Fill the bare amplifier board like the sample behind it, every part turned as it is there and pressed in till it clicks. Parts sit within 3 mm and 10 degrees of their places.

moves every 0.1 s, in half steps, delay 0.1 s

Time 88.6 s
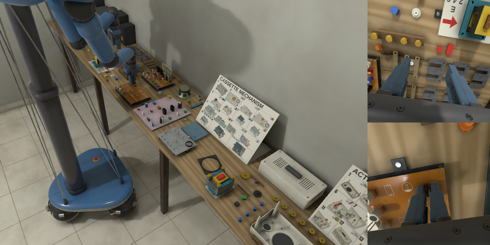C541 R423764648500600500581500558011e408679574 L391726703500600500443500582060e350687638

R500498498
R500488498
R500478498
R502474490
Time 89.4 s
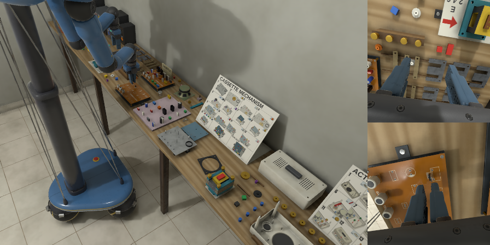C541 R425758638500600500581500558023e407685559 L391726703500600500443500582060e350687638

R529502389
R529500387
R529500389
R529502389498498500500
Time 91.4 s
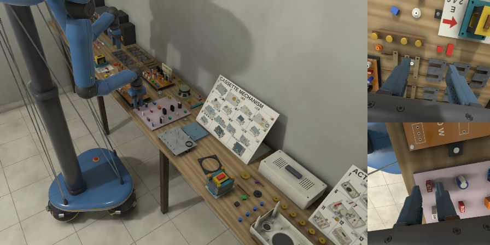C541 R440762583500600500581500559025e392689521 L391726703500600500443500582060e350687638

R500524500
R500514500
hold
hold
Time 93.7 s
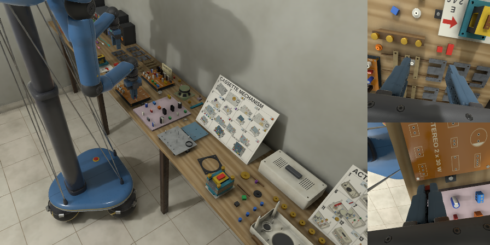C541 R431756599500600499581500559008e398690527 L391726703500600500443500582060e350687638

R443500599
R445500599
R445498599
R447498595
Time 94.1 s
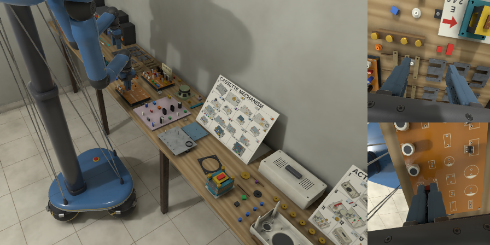C541 R419756621500600499581500559008e402689543 L391726703500600500443500582060e350687638

R452502587
R466510561
R481520532
R492526512
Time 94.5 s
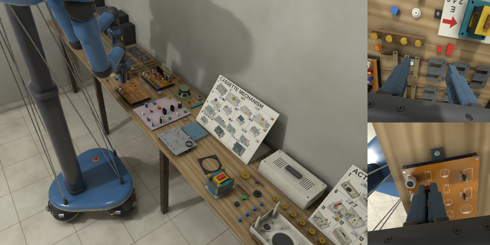C541 R408757640500600499581500559008e402684562 L391726703500600500443500582060e350687638

R500524502
R502514498
hold
hold
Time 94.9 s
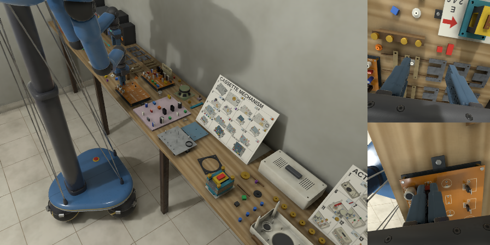C541 R408762641500600500581500559008e402684563 L391726703500600500443500582060e350687638

hold
R500502500
R500506500
R500510500
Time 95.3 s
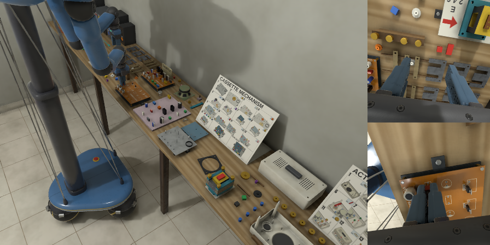C541 R408762641500600500581500559008e402684563 L391726703500600500443500582060e350687638

R500512500
R500510500
R500512500
R500514500
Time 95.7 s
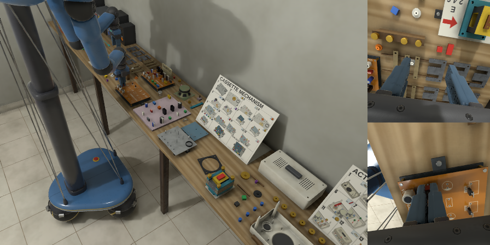C541 R408764641500600500581500559008e402684564 L391726703500600500443500582060e350687638

R500516498
R500516498
hold
hold
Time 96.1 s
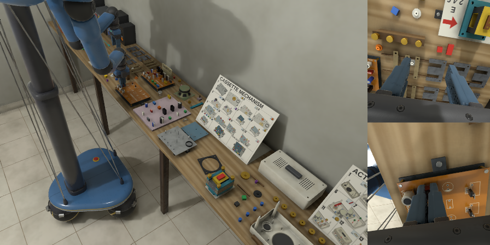C541 R408765641500600500581500559008e402683565 L391726702500600500443500582060e350687638

hold
R500508498
R500500498500500500510
R500500498500500500508
hold
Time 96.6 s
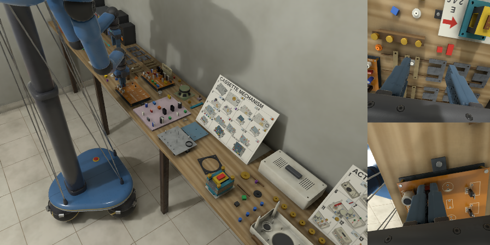C541 R408765641500600500581500559008e402684564 L391726703500600500443500582060e350688638

hold
R500496500
R500492500
R500488500
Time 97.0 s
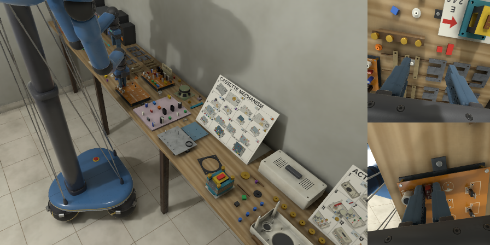C541 R408765640500600500581500559016e402684564 L391726703500600500443500582060e350687638

R500478500
R500468498
R506472490
R519484478500500500509
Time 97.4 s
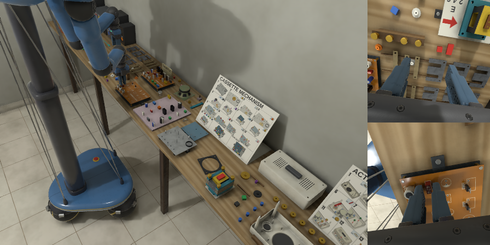C541 R408760640500600500581500559016e402684562 L391726703500600500443500582060e350687638

R539494455
R558498432
R570500416
R574500412
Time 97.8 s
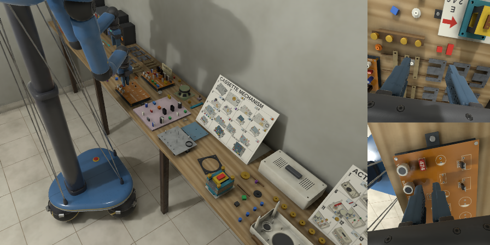C541 R416758631500600500581500559020e403687552 L391726703500600500443500582060e350687638

R574500412
R572502412
R572502412
R574500412
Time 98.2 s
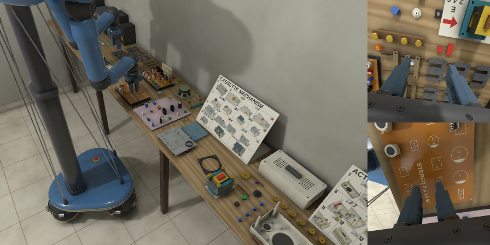C541 R432758611500600501581500559025e402690537 L391726703500600500443500582060e350687638

R576500412
R574500414
R572500416
R566502424
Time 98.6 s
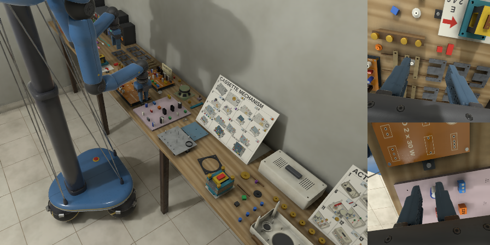C541 R449758592499600501581500559025e399690530 L391726703500600500443500582060e350687638

R547508447
R527512471
R512514488
R504514498
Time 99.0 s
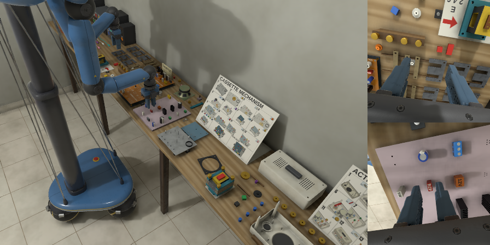C541 R459759579500600500581500559025e398690529 L391726703500600500443500582060e350687638

R500508500
hold
hold
hold
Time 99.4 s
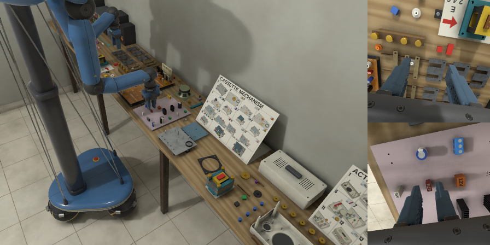C541 R460761579500600500581500559025e398690529 L391726703500600500443500582060e350687638

R500504500
R500512502
R500522502
R500526500
R500522500
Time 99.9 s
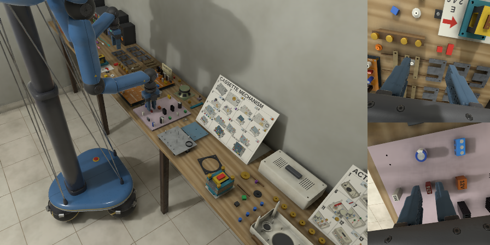C541 R460764579500600500581500559025e398690530 L391726703500600500443500582060e350687638

R502514500
hold
hold
R500500500500500500475
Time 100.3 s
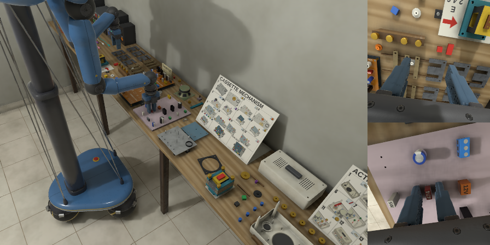C541 R460767579500600500581500559025e399690530 L391726703500600500443500582060e350687638

hold
hold
hold
hold
hold
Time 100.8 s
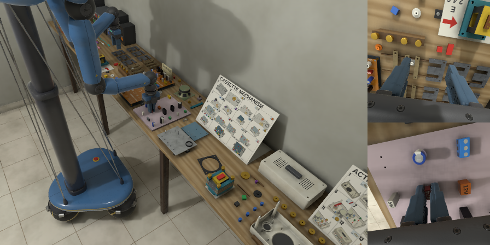C541 R460767579500600500581500559009e399690530 L391726703500600500443500582060e350687638

hold
hold
R500490500
R500480500
R498464500
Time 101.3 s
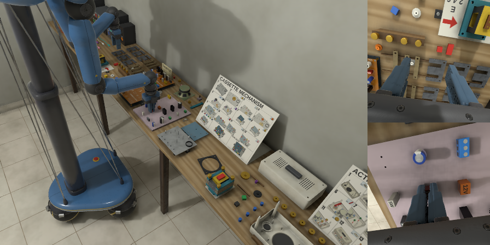C541 R460766579500600500581500559008e399690530 L391726703500600500443500582060e350687638

R498452500
R496458506500490500500
R490474516500476500500
R477490533500450500500
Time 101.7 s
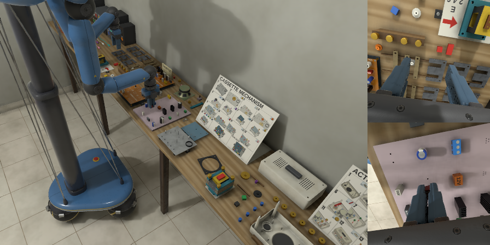C541 R459757580500600500578500563008e398690529 L391726703500600500443500582060e350687638

R465498549500424500500
R458500559500410502500
R456500563500404502500
R456498565500402500500
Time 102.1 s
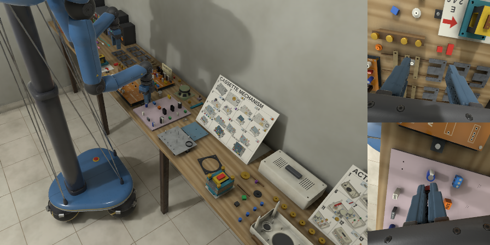C541 R452757590500600500538500592008e399690530 L391726703500600500443500582060e350687638

R456500563500402500500
R456500563502402502500
R456500563500400502500
R458498565500402500500
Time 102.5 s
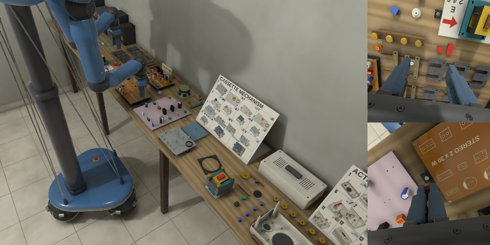C541 R443757604500600500464500593008e402690535 L391726703500600500443500582060e350687638

R456498565500402500500
R456500563502402502500
R456500563502402502500
R456498563500402500500
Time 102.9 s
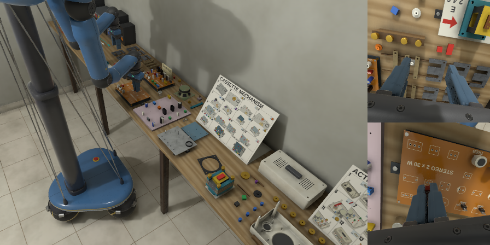C541 R433757618500600500409500542008e405689544 L391726703500600500443500582060e350687638

R456498563500402500500
R458498561500406500500
R463500555500414500500
R473510539500440502500
